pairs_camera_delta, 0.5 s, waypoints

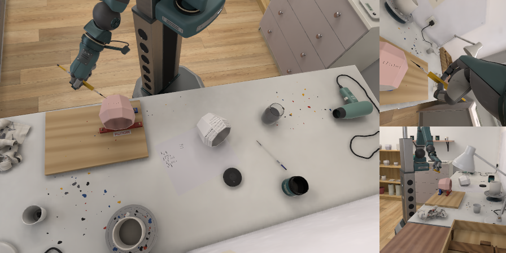R -362 -143 737, -49 39 78, -32 76 -57, 3, tips 18 31 106, 19 55 108, 6 42 69. Base. Camera 891, 12 -39 -91

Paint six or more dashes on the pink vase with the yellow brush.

position x=+0 y=+1 z=+0 rotation rx=+0.0 ry=+0.0 rz=+0.1 grip=-2 thumb thumb_x=+0 thumb_y=+1 thumb_z=-1 index index_x=+0 index_y=-2 index_z=-1 middle middle_x=+0 middle_y=+0 middle_z=+0 | base forward=-14 left=+0 turn_left=+2.2
